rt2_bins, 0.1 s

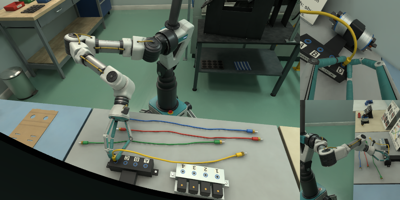R 422 -694 74, 57 -68 -46, -74 -67 9, 7, tips 0 -17 199, 1 4 195, -7 3 197. Base. Camera 814 -771 712, -58 42 -70, 65 76 -8

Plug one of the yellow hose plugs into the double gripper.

0 127 128 126 128 128 128 203 128 128 128 129 127 128 127 128 129 128 128 128
